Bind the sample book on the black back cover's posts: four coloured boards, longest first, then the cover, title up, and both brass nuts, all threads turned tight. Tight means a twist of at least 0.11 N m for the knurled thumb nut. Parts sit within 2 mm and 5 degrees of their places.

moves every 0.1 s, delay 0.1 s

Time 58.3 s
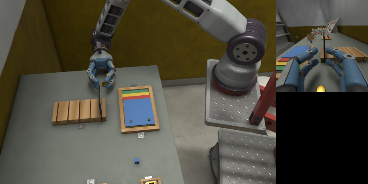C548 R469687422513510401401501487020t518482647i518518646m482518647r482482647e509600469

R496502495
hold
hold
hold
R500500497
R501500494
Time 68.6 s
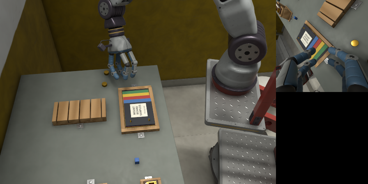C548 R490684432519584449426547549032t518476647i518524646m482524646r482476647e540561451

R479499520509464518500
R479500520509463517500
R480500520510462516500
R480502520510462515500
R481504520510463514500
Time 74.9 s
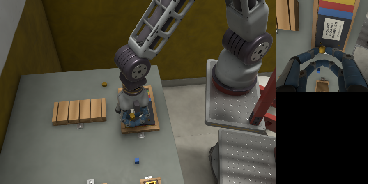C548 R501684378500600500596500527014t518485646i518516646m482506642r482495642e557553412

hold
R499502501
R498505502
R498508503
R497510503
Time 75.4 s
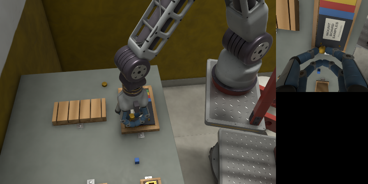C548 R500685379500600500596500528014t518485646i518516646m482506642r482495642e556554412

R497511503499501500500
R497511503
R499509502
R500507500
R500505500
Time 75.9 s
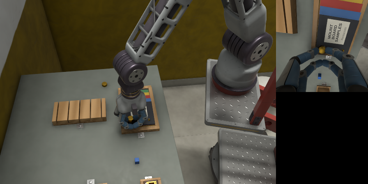C548 R499691380500600499596500527014t518485646i518516646m482506642r482495642e552556411

R500505500
R500503500
R500502500
hold
hold
R497501500500515500500t500519491i500470485m500482490r500518490
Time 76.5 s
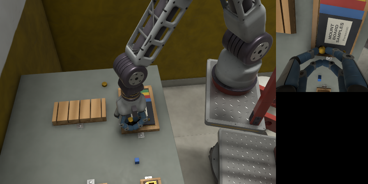C548 R499693380500600499596500527014t518486645i518516646m482506642r482495642e551557410

R494500500500531500500t500517493i500473487m500485493r500515492
R492501501500545500500t500515494i500475489m500487494r500513494
R491501502500554499500t501514494i500476489m500488494r500512494
R491501504500559499500i500478490m500489495r500511495
R492501506500560500500t500514495r500510495
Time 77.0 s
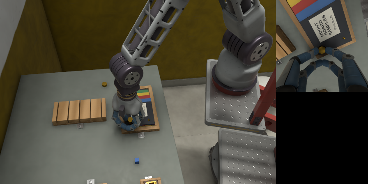C548 R496693381500600500590500457015t518485646i518516646m482506642r482495643e550558410

R493500508499559500500t500513495i500479491m500490495
R495501509499559500500
R497501510500559499500
R500501510500559499500i500480492m500491496r500509496
R502501510500560500500
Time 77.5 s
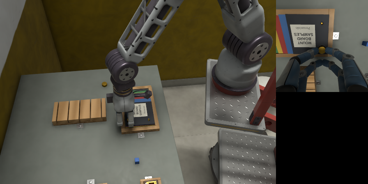C548 R493693385500600500503500400015t518485646i518516646m482506643r482495643e548558412

R504500509500560500500
R506501508500559500500
R508501507500559500500
R509501505499559500500
R510501503499559499500
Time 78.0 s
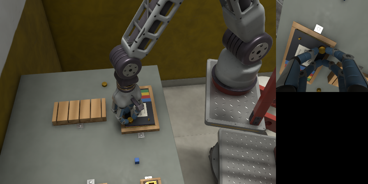C548 R496693389500600500412500452015t518485646i518516646m482506643r482495643e550557415

R510501500500559499500
R510501498500559499500
R509501496500559500500
R508501494500559500500
R507501492500559499500
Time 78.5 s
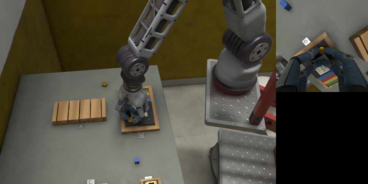C548 R501693389500600499417500556015t518485646i518516646m482506643r482495643e552555415

R505501491500560499500
R502501490500560499500
R501500490500559500500
R498501490500559500500
R496501491500557499500
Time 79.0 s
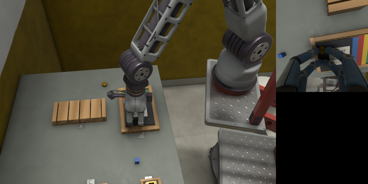C548 R503693384500600500513500599015t518485646i518516646m482506643r482495643e554555413

R495501493499550499500
R496501494500539500500t500509496i500485494m500493497r500507497
R497501497500522500500t500503499i500495498m500498499r500502499
Rt500499500i500501500m500501500r500499500
R499500500500501500500
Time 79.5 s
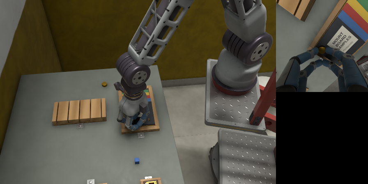C548 R501693381500600500573500568016t518484646i518517646m482507643r482494643e552556411

Rt500499500m500501500r500499500
Rt500499500i500501500
Rt500497500i500503500m500503500r500497500
Rt500495500i500505500m500508501r500492501
Rt500496500m500510502r500489502
Rt500498500i500502500m500509502r500490502
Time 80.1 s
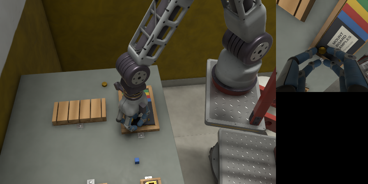C548 R501693381500600500573500568026t518479646i518521646m482512644r482488644e552556411

Ri500499500m500506502r500493502
R500502500m500504501
R500503500m500503501r500497501
hold
hold
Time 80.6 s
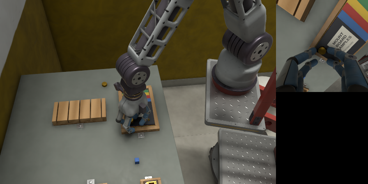C548 R501693381500600500573500569027t518478646i518521646m482521646r482479646e552556411

R502499502500485500500
R504497504500469500500i500501501m500501501
R504497507500455500500
R504499508500446500500
R502500509500442500500
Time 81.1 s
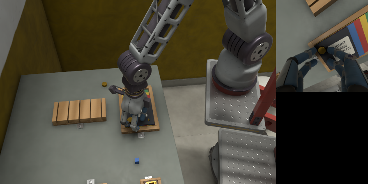C548 R502692384500600500530500595028t518478646i518522647m482522647r482479646e553555412

R500500509500441501500i500499500
R497500509500441501500
R496500509500440500500
R494500507500440500500
R493500506500441500500
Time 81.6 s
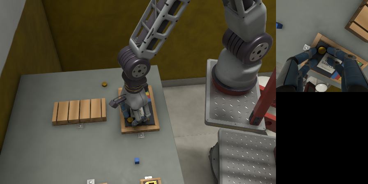C548 R501693388500600499429500570027t518478646i518521647m482522647r482479646e553555414

R492500504500441501500
R491500502500441501500
R491500500500441501500
R491500498501441500500
R492500496501441500500
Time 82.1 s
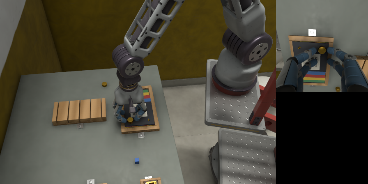C548 R497693389500600499405500470027t518478646i518521647m482522647r482479646e551556415

R492500494500441501500
R494500493500441501500
R495500492500440500500
R498500491500440500500
R500500491500441501500
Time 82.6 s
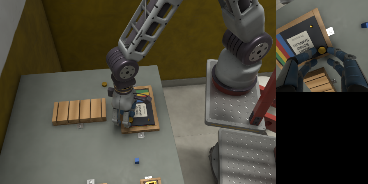C548 R493692386500600500484500401027t518478646i518521647m482522647r482479646e549557413

R502500491500441501500
R503500492500441500500
R505500492500441500500
R506500493500441501500
R508500496500441501500
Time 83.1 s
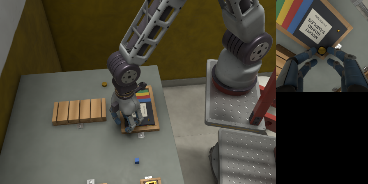C548 R495693381500600500581499441027t518478646i518521647m482522647r482479646e549558411

R509501498500443501500
R508501499500450500500
R506501500500461500500t500501500i500498500m500498500r500501500
R503500501500478500500t500504500i500494500m500494500r500504500
R501500500500492500500t500504500
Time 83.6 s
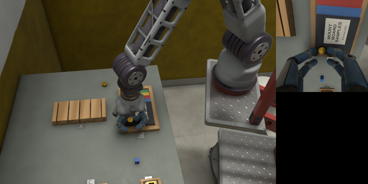C548 R499693381500600499597500524026t518479646i518520647m482521647r482479646e551557411

Rt500504500i500494499m500494499r500504500
Rt500504500i500499499m500495499r500504500
Rt500505500m500497500r500504500
Rt500502499i500494498m500497499r500503499
Rt500506497i500486495m500490496r500509496
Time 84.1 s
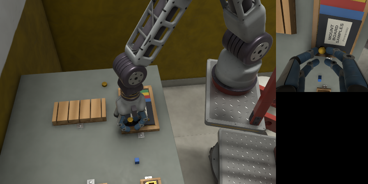C548 R499693380500600499596500527018t518484647i518518647m482514646r482485646e551557411

Rt500511495i500479492m500484493r500515493
Rt500513494i500479491m500485492r500515493
R500500500t500514494i500479491m500489495
Rr500510496
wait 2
R498500500500515500500
R495500499500532500500
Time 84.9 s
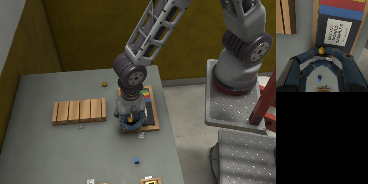C548 R499693381500600499596500527015t518484646i518516646m482505643r482493643e551557411

R493500500500545500500
R492500502500554500500
R492500504500558499500
R492500506500559499500
R494500507500560499500
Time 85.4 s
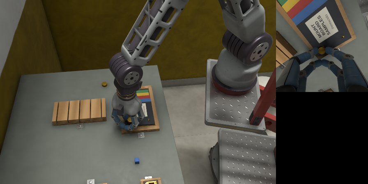C548 R495693381500600499585500447015t518484646i518515646m482505643r482493643e549558411

R495500508500560500500
R497500509500559500500
R499499509500559500500
R502500509500559500500
R504500509500559499500
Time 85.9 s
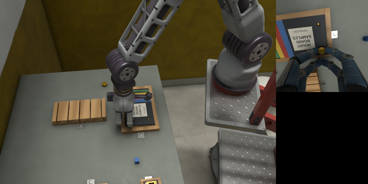C548 R493693385500600500491500400015t518484646i518515646m482505643r482493643e548558413

R506500508499559499500
R507500506500559500500
R508500504500559500500
R509500503500560499500
R509499501500560499500
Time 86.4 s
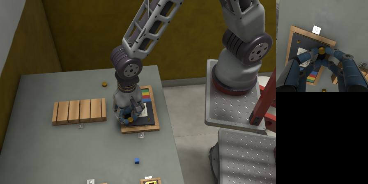C548 R496693389500600500407500462015t518484646i518515646m482505643r482493643e550556415

R509500499500559499500
R509500497500559500500
R508500495500559500500
R506500493500559500500
R504500492499560500500
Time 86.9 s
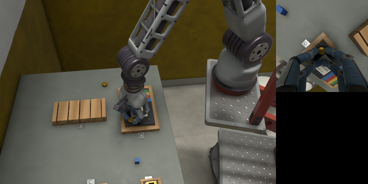C548 R501693388500600500424500565015t518484646i518515646m482505643r482493643e553555414

R503499491499560500500
R501499490500559499500
R499500491500559499500
R497500492500558500500
R496500493500550500500
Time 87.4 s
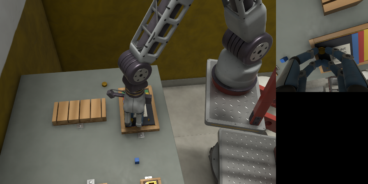C548 R502693384500600500524500597015t518484646i518515646m482505643r482493643e553555412

R496500495499539500500t500511496i500485495m500493497r500507497
R498499497499522500500t500503499i500494498m500497499r500503499
R499499499500508500500t500499500i500500499m500501500r500499500
Ri500500499
Rt500499500i500501500r500499500
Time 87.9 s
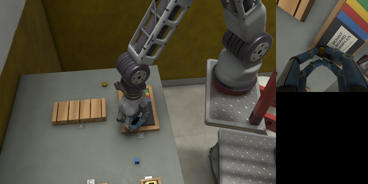C548 R501693381500600499574500568017t518483646i518516647m482506643r482492643e552556411

Rm500501500r500499500
Rt500497500i500502500m500503500r500497500
Rt500496500i500504500m500504500r500497500
Rt500497500i500503500r500497500
Rt500499500m500507502r500494502
Rm500509502r500492502
Rm500509502r500492502
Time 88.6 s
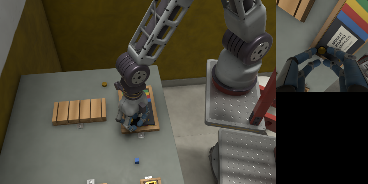C548 R501693381500600500573500568026t518479646i518521647m482511644r482487644e552556411

Rm500507502
Rr500497501
Rr500498501
R501500500500497500500
R502499501500485500500m500501500
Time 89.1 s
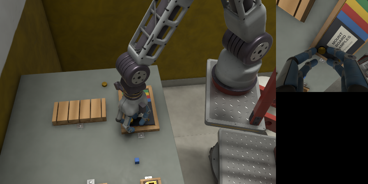C548 R501693381500600500573500568026t518479646i518521647m482521646r482480646e552556411

R504499503500470500500
R504499506500456500500
R503500508500446500500
R502500509500442501500
R500500509500441501500
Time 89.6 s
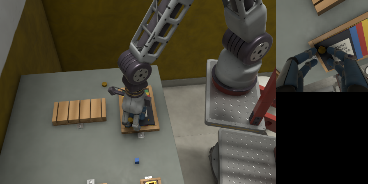C548 R502693384500600499520500598026t518479646i518521647m482521647r482479646e553555412

R498500509500441501500
R496501509500441500500
R494500508501441500500
R492500506501441501500
R492500504500440501500
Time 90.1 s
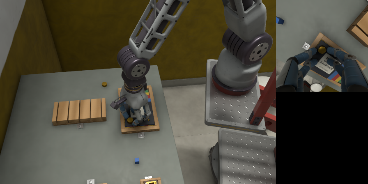C548 R501693388500600500423500563026t518479646i518521647m482521647r482479646e553555415

R491500502500440500500
R491500500500441500500
R491500498500441500500
R492500496500441501500
R492500494500441501500
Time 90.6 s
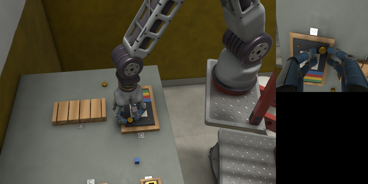C548 R496693389500600499409500460026t518479646i518521647m482521647r482479646e550556415

R494500493500441501500
R496500492500441500500
R498500491500440500500
R499500491500440501500
R501500491500441501500
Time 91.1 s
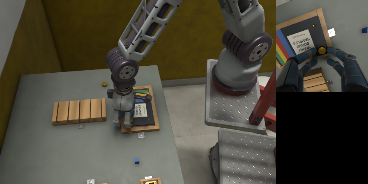C548 R493693385501600499494499400026t518479646i518521647m482521647r482479646e548558413

R503500491500441501500
R505500492500441501500
R507499494500441501500
R508500496500441501500
R509501498500442500500
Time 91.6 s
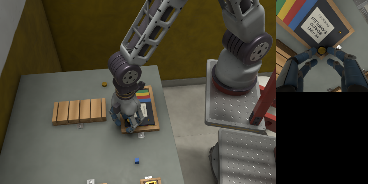C548 R495693381500600499586500450026t518479646i518521647m482521647r482479646e550558411

R508501499501450500500
R506501500501461500500t500501500i500498500m500498500r500501500
R504501500500478500500t500505500i500495500m500495500r500505500
hold
Rt500505500i500495500m500495500r500505500
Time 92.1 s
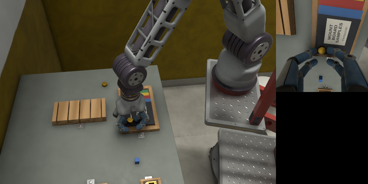C548 R499693380500600500597500526023t518480646i518519647m482520647r482480646e551557410

Rt501500500i500496500m500495500r500505500
R500500501500500500500t500505498i500493497m500494498r500506498
Rt500510496i500486494m500488495r500512495
Rt500515494i500481491m500484492r500516492
hold
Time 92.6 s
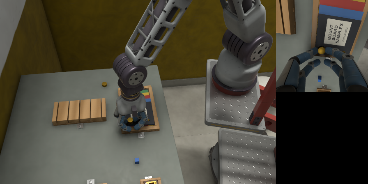C548 R499693380500600500596500527017t518483646i518515646m482510645r482490645e551557410

Rt500515494i500480492m500490496r500510496
Rr500509496
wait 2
R498500499500515500500
R495500499500531500500
R493500500500545500500
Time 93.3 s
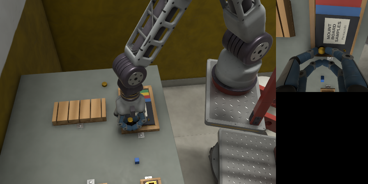C548 R498693380500600500599500512015t518484646i518515646m482506643r482494643e551557410

R492500502500554500500
R492500504500559500500
R493500506500559499500
R494500508499559499500
R495500508500559500500
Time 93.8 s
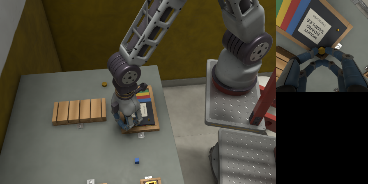C548 R494693382500600500563499422015t518484646i518515646m482506643r482494643e549558411

R498499509500559500500
R500500509500559500500
R502500509500560499500
R503500509500560499500
R505500508500559500500
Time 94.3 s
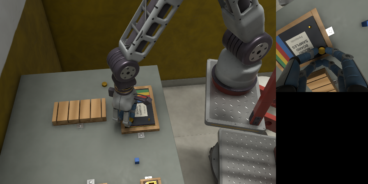C548 R494693387500600500459500409015t518484646i518515647m482506643r482494643e548558413

R507500506500559500500
R508500504500559499500
R509500503499559499500
R509500501500559500500
R509499499500559500500
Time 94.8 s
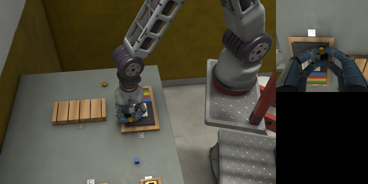C548 R498693390500600499400500494015t518484646i518515647m482506643r482494643e550556415

R509500496500559499500
R508500494500560499500
R506500493500559500500
R505499493500559500500
R503500491499559499500
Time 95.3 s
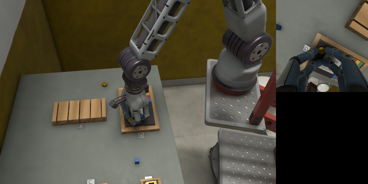C548 R502693387500600500449500586015t518484646i518515646m482506643r482494643e553555414

R501500490499560500500
R499500491500560500500
R497500492500558499500
R496500493500549499500
R496499495500539500500t500510496i500484494m500493497r500507497
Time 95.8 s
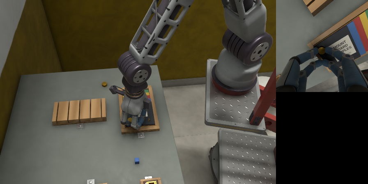C548 R502693382500600500552500585015t518484646i518515646m482506643r482494643e553556412

R498499498500522500500t500503499i500494498m500498499r500502499
R499499499500508500500t500499500i500501500m500501500r500499500
hold
R500500500i500501500m500501500r500499500
Rt500499500m500501500
Rt500497500i500502500m500503500r500497500
Rt500495499i500505499m500508501r500492501
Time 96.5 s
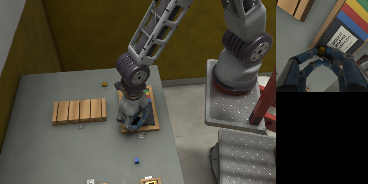C548 R501693382500600500573500568020t518482647i518518647m482508643r482492643e552556411

Rt500496500i500504500m500510503r500490503
Rt501499500m500510503r500490503
Rm500507502
Rr500496501
hold
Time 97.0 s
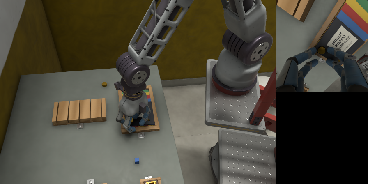C548 R501693382500600500573500568027t519478646i518522647m482520646r482480646e552556411

hold
R502499501500485500500m500501500r500499500
R503499503500468500500
R504499506500455501500
R503500508500446501500
R502500509500442500500
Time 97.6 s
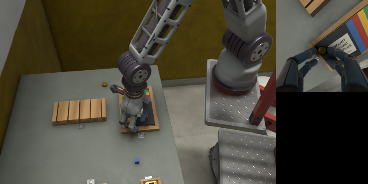C548 R502693383500600500540500591027t519478646i518522647m482521646r482479646e553555412

R500500509500441500500
R498500509500441500500
R496500509500441501500
R494500507500440501500
R493500506500440501500
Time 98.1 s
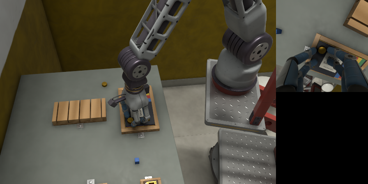C548 R502693388500600499438500578027t519478646i518522647m482521646r482479646e553555414

R491501504501441500500
R491500502501441500500
R491500500500441500500
R491500499500441501500
R491500496500441501500
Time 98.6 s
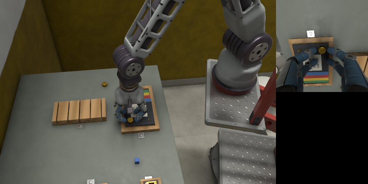C548 R497693389500600500402500480027t519478646i518522647m482521646r482479646e551556415

R492499494500441501500
R494500493500441500500
R496500492500440500500
R498500491500440501500
R500500491500441501500
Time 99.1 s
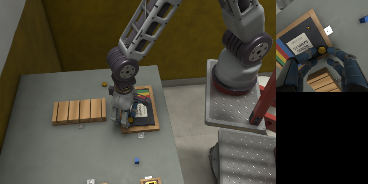C548 R493693386500600499473499404027t519478646i518522647m482521646r482479646e548558413

R502500491501441501500
R503500491501441500500
R505500492500441500500
R507500494500441500500
R508500496500441501500
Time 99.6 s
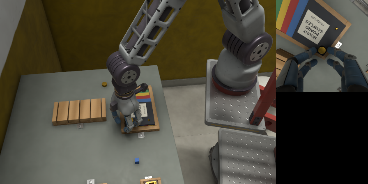C548 R495693381500600500573500432027t519478646i518522647m482521646r482479646e549558411

R508501497500442501500
R508501499500450500500
R507501500500461500500t500501500i500498500m500499500r500501500
R503501501500478500500t500504500i500494500m500495500r500504500
Rt500504500
